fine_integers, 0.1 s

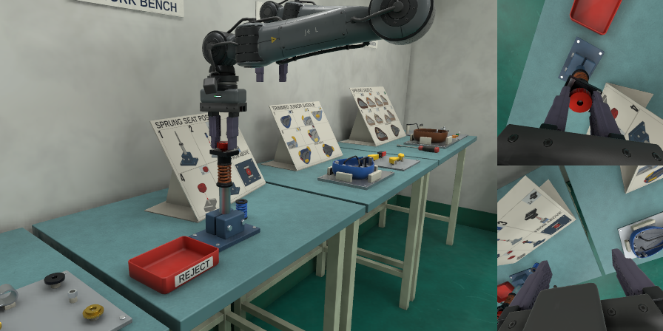R 571 -39 377, 0 0 -100, 0 -100 0, 94. L 292 352 231, 0 0 -100, 88 47 0, 32. Base. Camera -397 822 376, 76 -60 -23, -62 -79 0
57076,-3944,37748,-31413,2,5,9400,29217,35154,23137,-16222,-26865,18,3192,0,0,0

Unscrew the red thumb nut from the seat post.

57092,-3977,37761,-31416,1,2,9400,29295,35094,23138,-9382,-29952,30,2000,-1,1,0
